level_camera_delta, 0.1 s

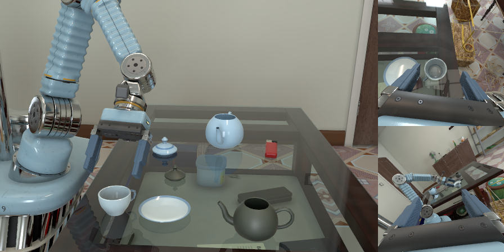R -697 113 742, 100 7 5, 2 42 -91, 94. L -150 336 740, -18 73 -65, -96 0 26, 94. Camera 419, 0 31 95, 100 -1 0

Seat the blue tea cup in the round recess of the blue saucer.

R500500500500500500500 L509501486499499500500
